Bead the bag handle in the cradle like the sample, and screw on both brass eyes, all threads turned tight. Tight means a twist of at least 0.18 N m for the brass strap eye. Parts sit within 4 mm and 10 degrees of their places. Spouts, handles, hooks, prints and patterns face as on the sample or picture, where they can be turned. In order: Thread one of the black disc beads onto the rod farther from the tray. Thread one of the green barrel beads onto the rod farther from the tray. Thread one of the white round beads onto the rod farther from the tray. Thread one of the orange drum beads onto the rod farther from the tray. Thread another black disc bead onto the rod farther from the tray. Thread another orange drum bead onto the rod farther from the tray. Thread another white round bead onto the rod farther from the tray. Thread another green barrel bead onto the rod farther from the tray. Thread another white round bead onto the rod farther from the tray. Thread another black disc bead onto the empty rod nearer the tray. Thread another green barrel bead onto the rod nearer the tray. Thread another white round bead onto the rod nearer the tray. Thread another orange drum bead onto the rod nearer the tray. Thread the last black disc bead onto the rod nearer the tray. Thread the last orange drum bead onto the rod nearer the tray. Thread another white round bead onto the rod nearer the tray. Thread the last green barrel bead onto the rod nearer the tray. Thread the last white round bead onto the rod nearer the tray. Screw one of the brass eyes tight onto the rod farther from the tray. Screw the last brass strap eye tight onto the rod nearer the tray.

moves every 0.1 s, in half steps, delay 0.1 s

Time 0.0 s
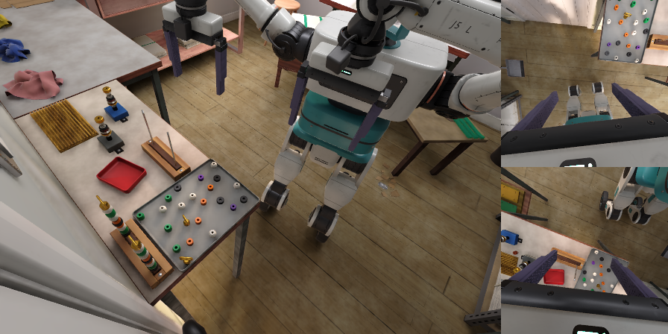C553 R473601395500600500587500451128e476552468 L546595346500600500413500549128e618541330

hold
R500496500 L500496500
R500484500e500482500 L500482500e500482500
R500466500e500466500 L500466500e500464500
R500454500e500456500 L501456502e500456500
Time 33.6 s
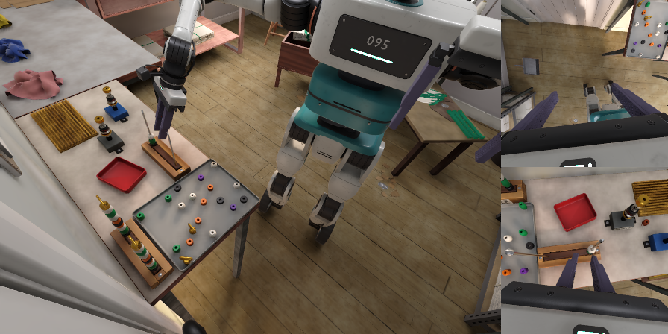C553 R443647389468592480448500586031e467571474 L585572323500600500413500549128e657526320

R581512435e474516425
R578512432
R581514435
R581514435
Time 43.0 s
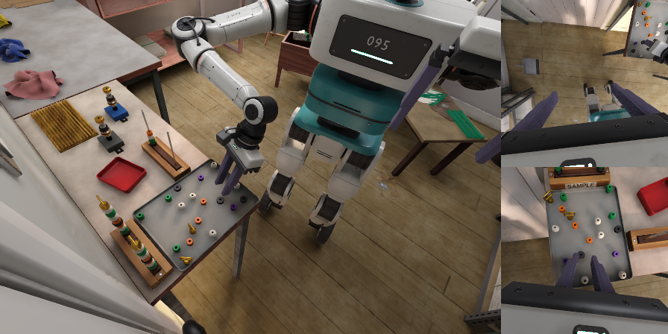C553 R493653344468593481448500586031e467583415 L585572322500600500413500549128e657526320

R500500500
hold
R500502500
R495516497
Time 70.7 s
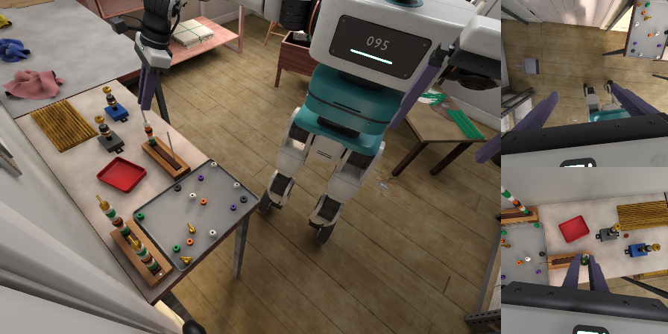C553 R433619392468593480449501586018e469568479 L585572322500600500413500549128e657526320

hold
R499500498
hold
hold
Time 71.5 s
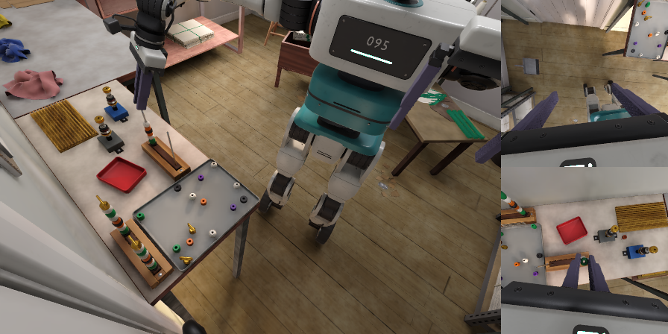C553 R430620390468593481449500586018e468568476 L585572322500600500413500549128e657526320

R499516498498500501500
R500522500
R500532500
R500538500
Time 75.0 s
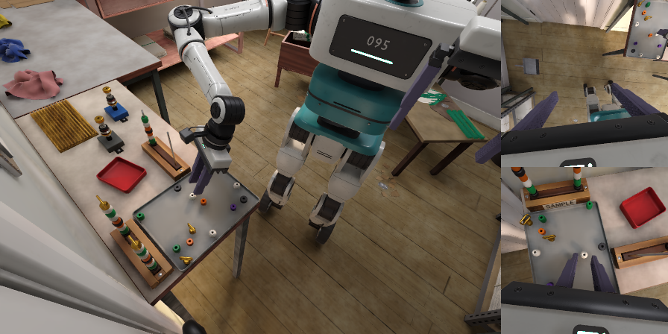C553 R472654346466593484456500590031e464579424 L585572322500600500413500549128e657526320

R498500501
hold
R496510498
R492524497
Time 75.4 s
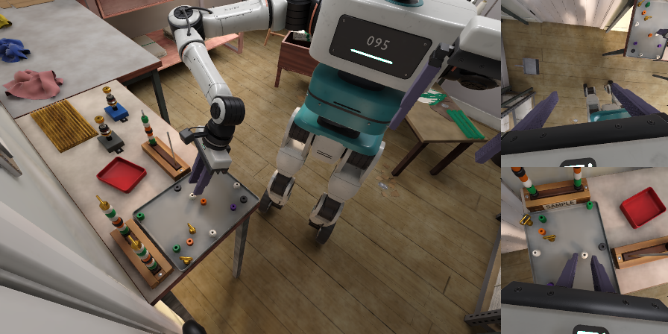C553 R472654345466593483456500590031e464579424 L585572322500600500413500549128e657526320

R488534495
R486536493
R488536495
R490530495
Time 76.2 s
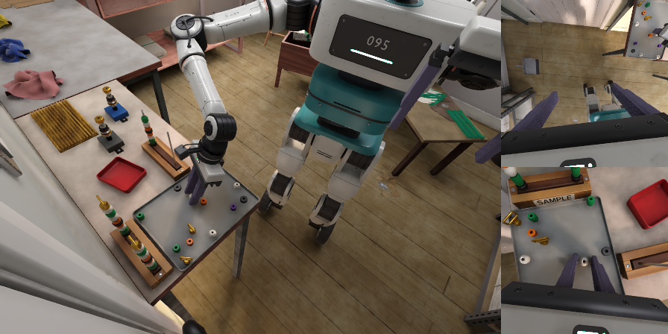C553 R468665344466593484456500590031e465583423 L585572322500600500413500549128e657526320

R500500500500500500485
hold
hold
hold
hold
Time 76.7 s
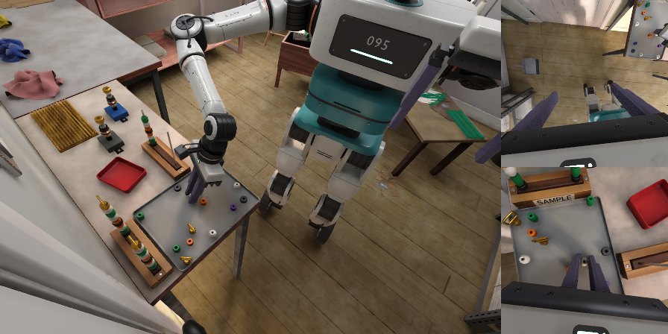C553 R468665344466593484456500590019e465583423 L585572322500600500413500549128e657526320

hold
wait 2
R508474506
R517446520e490472516
R514434546e483464544
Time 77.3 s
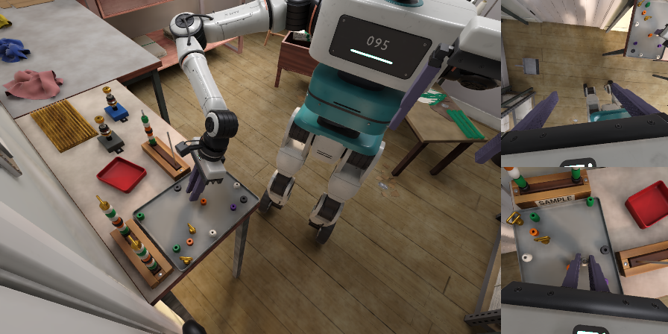C553 R470659346466593483456500590019e464581425 L585572322500600500413500549128e657526320

R505434573500498500500
R492434582500496500500
R480436584502496499500
R468434579
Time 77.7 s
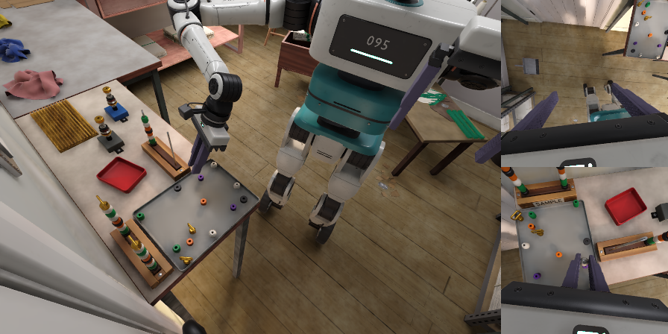C553 R469644363467593482454501589019e461574443 L585572322500600500413500549128e657526320

R457434575502498499500
R447436570502496499500
R439438564501496502500
R434438561501496502500
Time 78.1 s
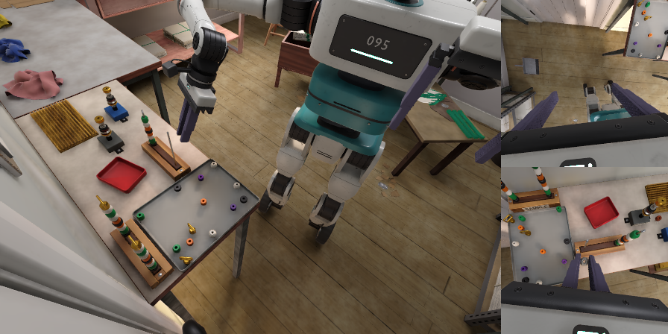C553 R458630378467593481451501587019e463569464 L585572322500600500413500549128e657526320

R429442559
R420456551502498499500
R413472544500496500500
R424488529
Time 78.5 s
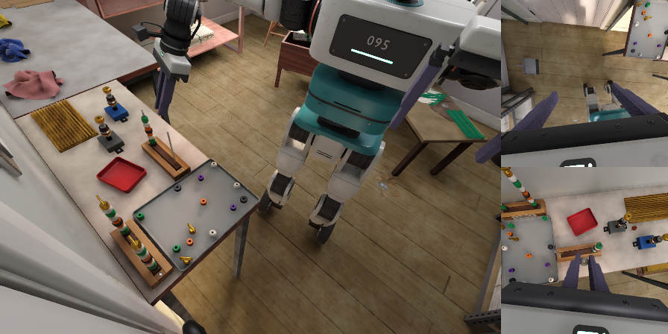C553 R440620390468593480449501586019e468567477 L585572322500600500413500549128e657526320

R445500516501498502500
R468502506
hold
hold
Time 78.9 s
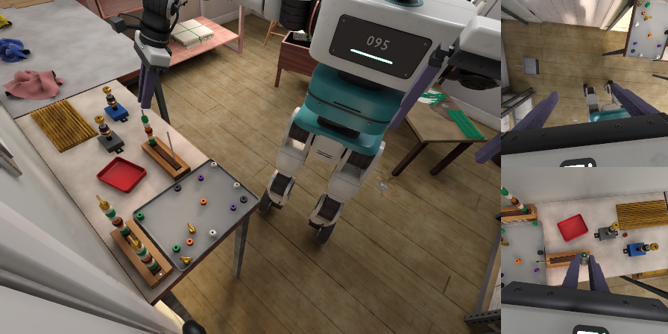C553 R433620392468593480448500585019e469567478 L585572322500600500413500549128e657526320

hold
R491504492
R480508486
R482510489
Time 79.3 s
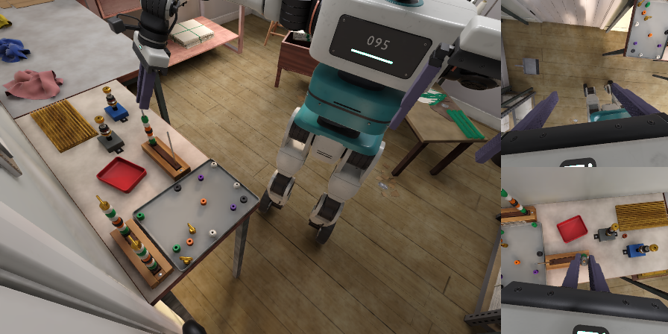C553 R430620391468593481448500586019e468568477 L585572322500600500413500549128e657526320

R492512494
R499518498
R500522500
R500526500
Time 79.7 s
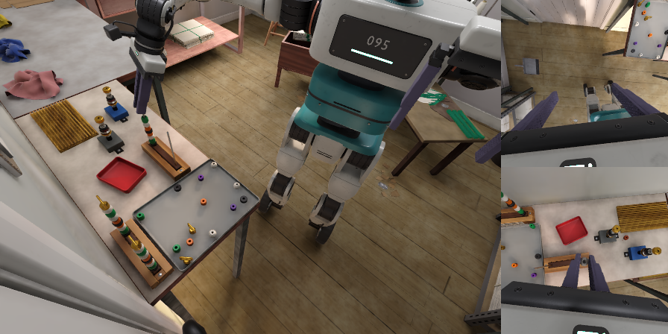C553 R429624390468593481448500586019e468568476 L585572322500600500413500549128e657526320

R500528500
R500518500
hold
hold
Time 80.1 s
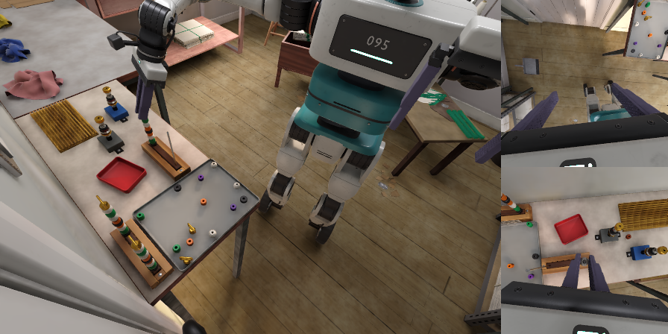C553 R429628390468593481448500586019e468568476 L585572322500600500413500549128e657526320

hold
R500500500500500500512
hold
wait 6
R511494506
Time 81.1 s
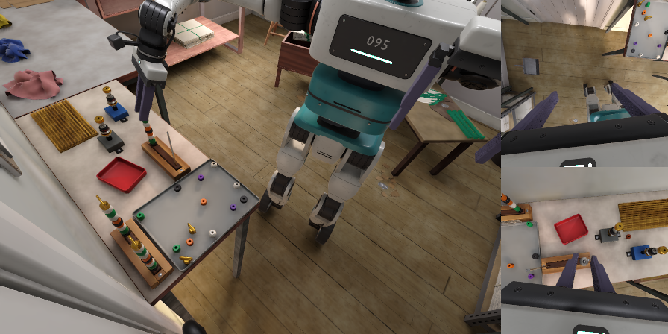C553 R429628390468593481448500586031e468568476 L585572322500600500413500549128e657526320

R529482515
R553482509
R576496492500498500500
R584514472500496500500
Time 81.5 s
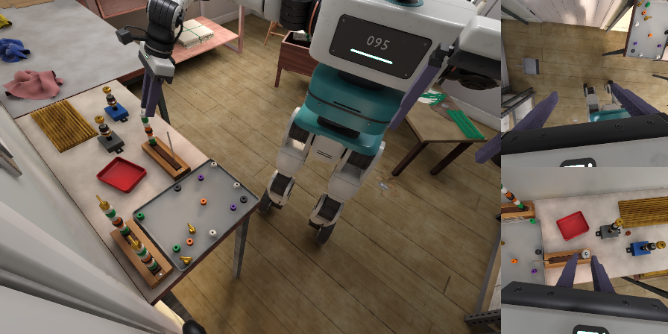C553 R438625392468593480448500586031e469568479 L585572322500600500413500549128e657526320

R581526456502494499500
R580534449502492499500
R580534449500492500500e476504442
R580534449499492498500e479502436
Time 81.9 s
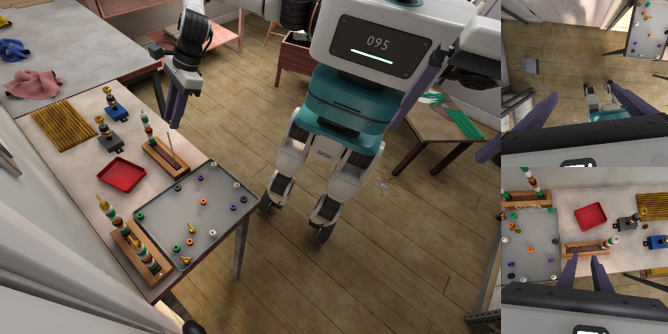C553 R456631382469593479444500583031e465569468 L585572322500600500413500549128e657526320

R579532447499490498500e481504426
R580534449500490500500
R577532449500492500500
R578532450499492498500
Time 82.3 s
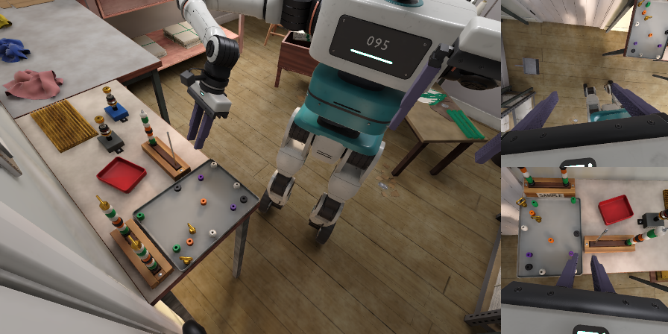C553 R474639370470592477439500579031e461571450 L585572322500600500413500549128e657526320

R580532449499490498500
R580534449500490500500
R579534447500492500500
R577532449500492500500e520522408
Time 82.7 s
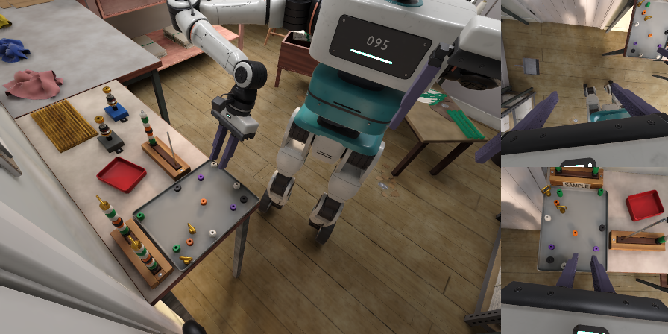C553 R491646358471592475433500575031e462577429 L585572322500600500413500549128e657526320

R578532450499490498500e527520413
R568528456499492498500e529522427
R550520467500494500500e524514445
R531512481e515508468
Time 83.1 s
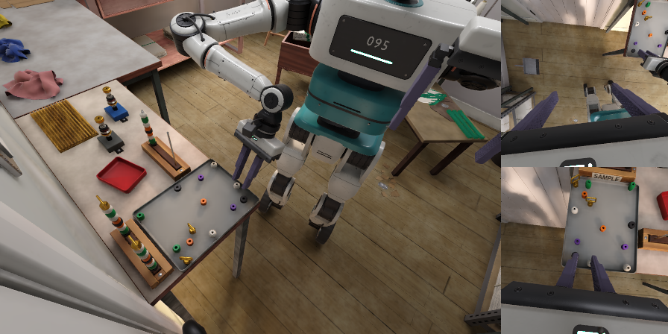C553 R507652348473593473429500571031e468581412 L585572322500600500413500549128e657526320

hold
R502500499499500498500
hold
hold
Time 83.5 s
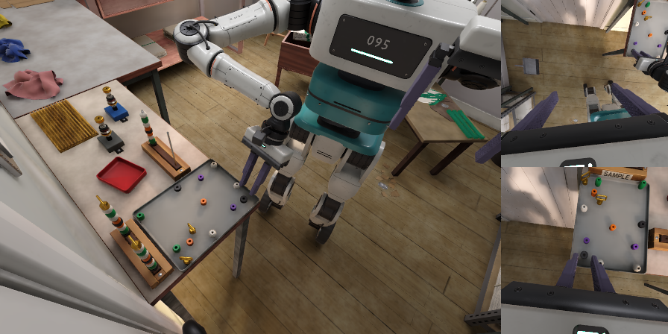C553 R510654346474593473429500570031e469582411 L585572322500600500413500549128e657526320

R495516497
R489532491
R489538488
R491536489
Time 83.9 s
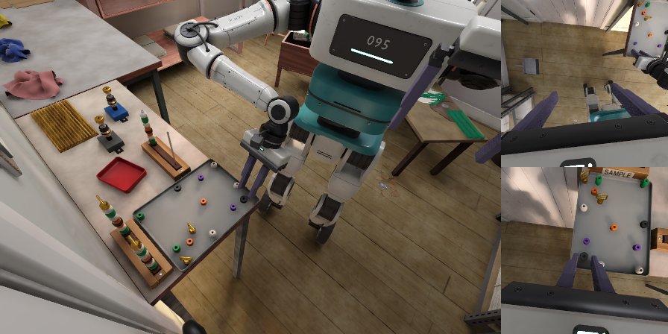C553 R508658345474593473429500570031e470584411 L585572322500600500413500549128e657526320

R492532491
R493526492
R496514495
hold
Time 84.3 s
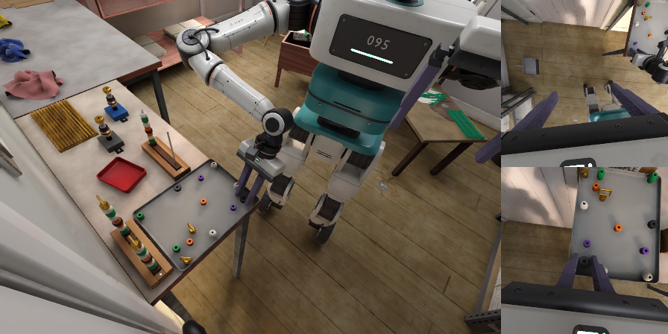C553 R507665343474593473429500570031e470587411 L585572322500600500413500549128e657526320

R500500500
R500500500500500500486
hold
hold
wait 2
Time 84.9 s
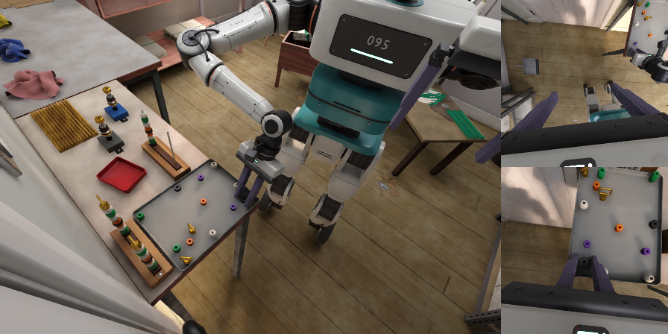C553 R506665343474593473429500570022e470587411 L585572322500600500413500549128e657526320

hold
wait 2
R504476507
R503452516
R481440527
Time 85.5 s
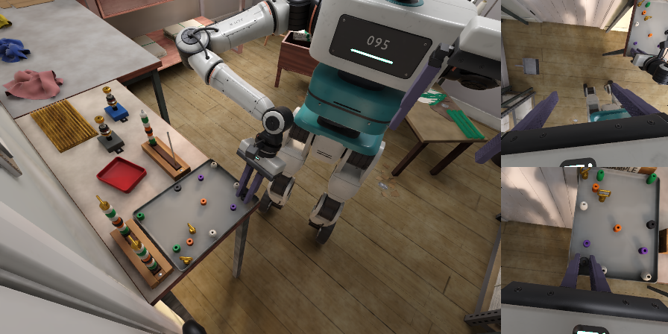C553 R507659345474593473428500570021e469585412 L585572322500600500413500549128e657526320

R451436535
R432438538e467454574
R427444538e470454582
R427448538
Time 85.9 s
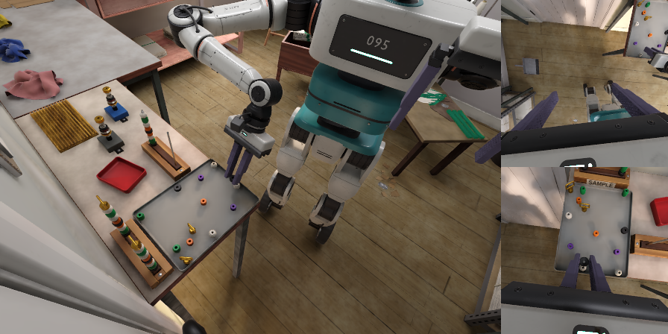C553 R494646353474593473428501570021e462575428 L585572322500600500413500549128e657526320

R424448537
R424448537
R424446537
R422446536
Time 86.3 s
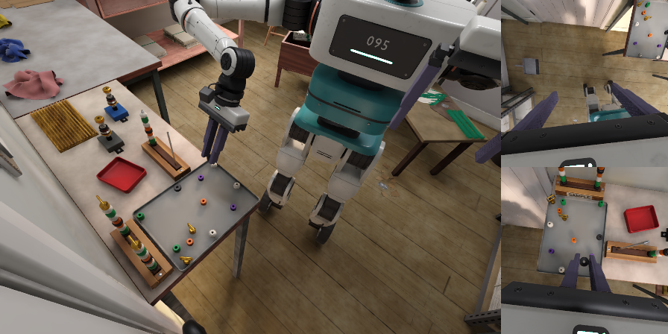C553 R477634361474593473428501570021e461570447 L585572322500600500413500549128e657526320

R424448537
R425448536
R428450533
R443462529
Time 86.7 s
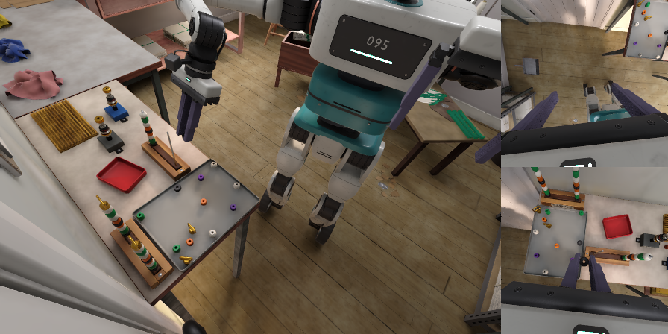C553 R461622370474593473428501570021e463567461 L585572322500600500413500549128e657526320

R459472520
R479486510
hold
hold
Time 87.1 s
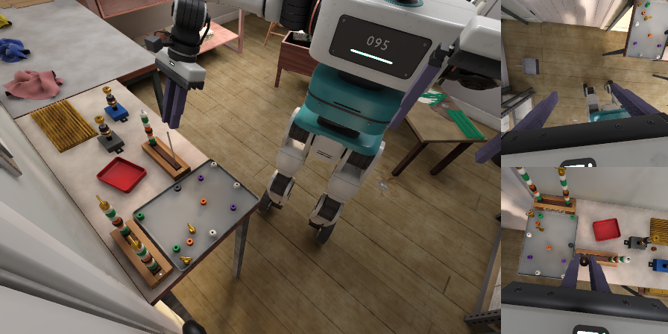C553 R455619372474593473429500570021e463567465 L585572322500600500413500549128e657526320

hold
R500500500
R497502497
R487508488
R480514480
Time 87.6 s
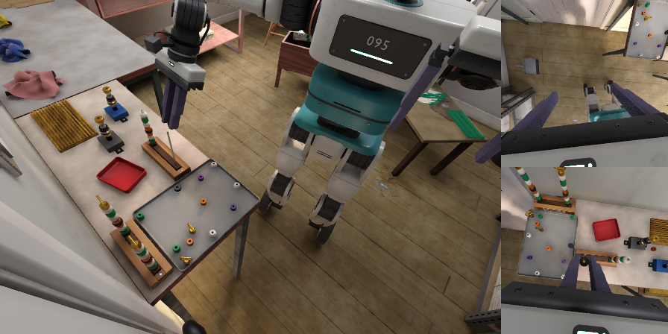C553 R454619371474593473429500570021e463567463 L585572322500600500413500549128e657526320

R486514483
R492514491
R497516497
R500522500
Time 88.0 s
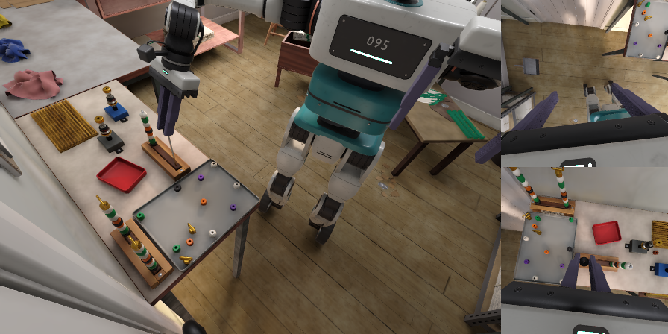C553 R452623369474593473429500570021e463568462 L585572322500600500413500549128e657526320

R500538500
R500556500
R500576500
R500590500e499510498
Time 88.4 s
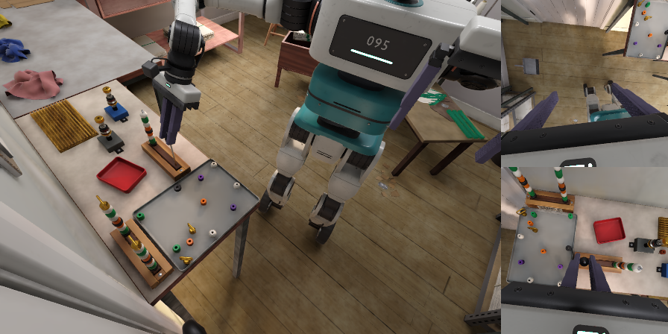C553 R452635369474593473429500570021e463570462 L585572322500600500413500549128e657526320

R500598500
R500592500
R501574502
R501552502
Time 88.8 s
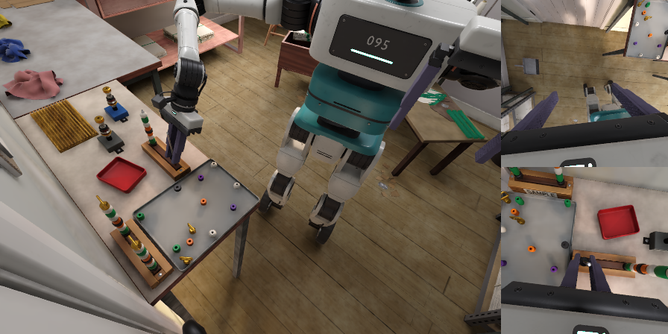C553 R452655369474593473429500570021e462574460 L585572322500600500413500549128e657526320

R501526502
hold
hold
hold
R499500498500500500510
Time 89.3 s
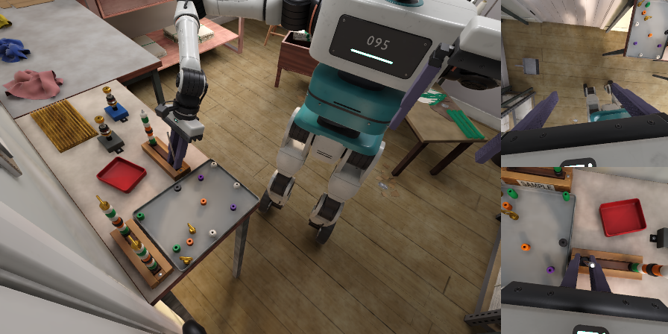C553 R452658369474593473429500570021e462574459 L585572322500600500413500549128e657526320

hold
hold
hold
R504498505
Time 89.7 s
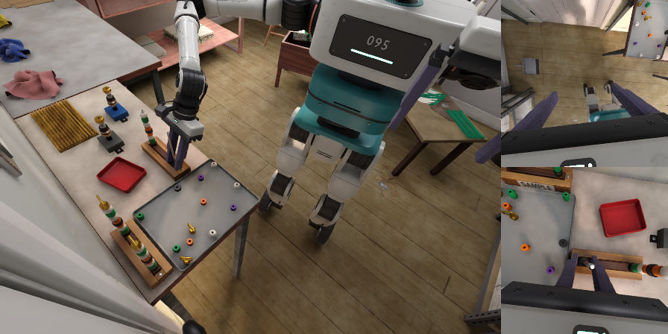C553 R452658369474593473429500570031e462574459 L585572322500600500413500549128e657526320

R519488518
R534476526
R548472506
R556474473
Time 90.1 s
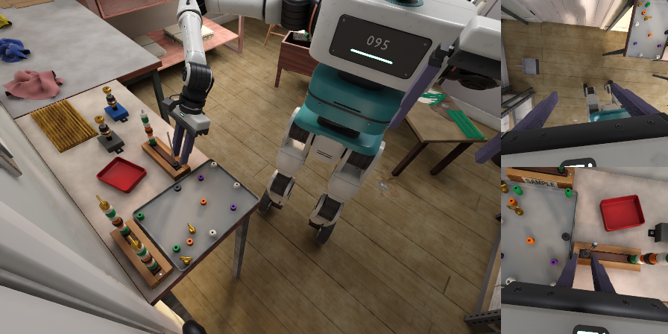C553 R459654372474592473429500570031e463573462 L585572323500600500413500549128e657526320

R550486435502502499500e487504421
R539498410502504499500
R531504399500504500500
R530504397500504500496
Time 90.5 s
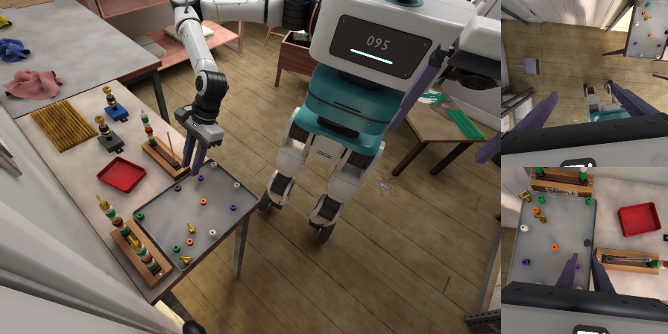C553 R468653354473593474430500572031e461576441 L585572322500600500413500549128e657526320

R525502398500504500500
R517502398500504500500
R507502396
R499500395498502501500e534502409
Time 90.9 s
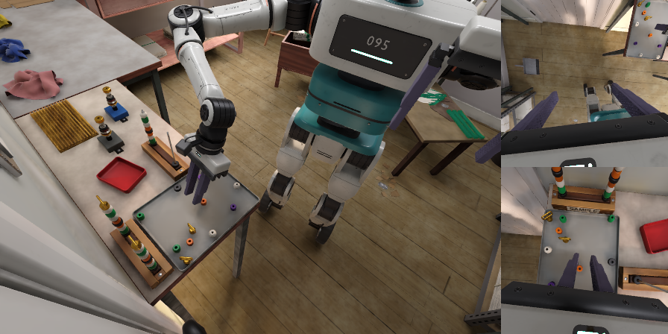C553 R472653331473593476432500574027e466579418 L585572322500600500413500549128e657526320

R487502397498504501500e540502415
R480502401497504500500e544504422
R480502422497502500500
R482500446497502503500
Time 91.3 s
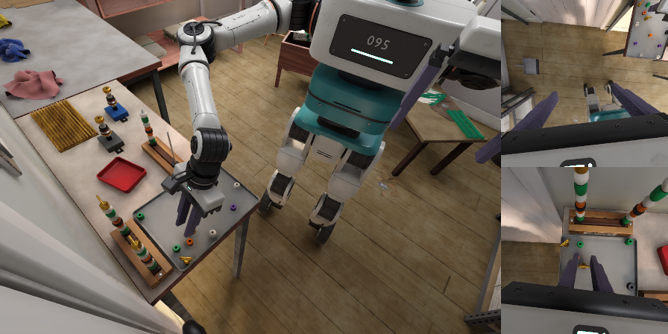C553 R468654310473593476434500575027e475579400 L585572322500600500413500549128e657526320

R489500472
hold
hold
hold
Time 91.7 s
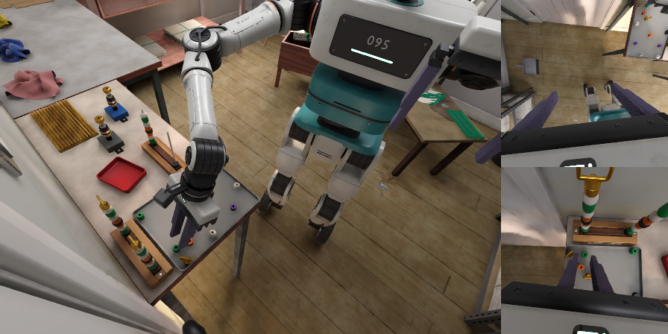C553 R467653307472593476435500576027e477579397 L585572322500600500413500549128e657526320

hold
R495516494
R489532491
R488538489
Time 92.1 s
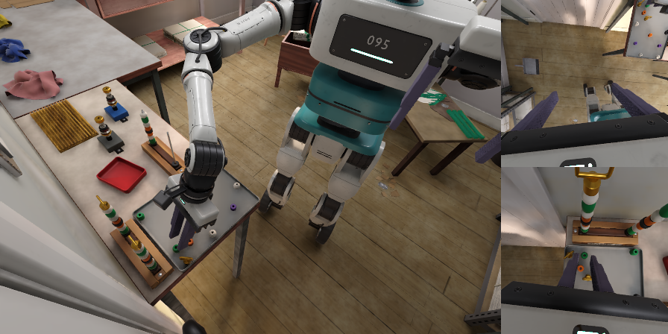C553 R466657306472593476435500576027e478581396 L585572322500600500413500549128e657526320

R486536491
R491532492
R492526494
R496516495
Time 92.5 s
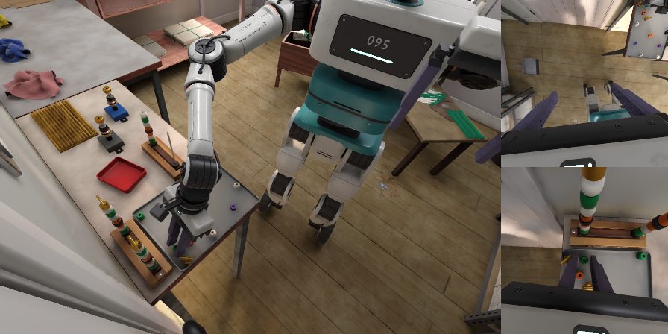C553 R464664304472593476435500576027e481585394 L585572322500600500413500549128e657526320

hold
R500498500
R498498501500500500488
hold
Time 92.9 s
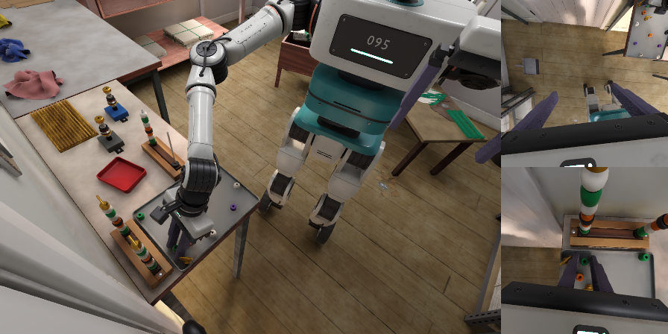C553 R463665304472593476435500576027e481585394 L585572322500600500413500549128e657526320

R500500500
hold
hold
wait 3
R507474508
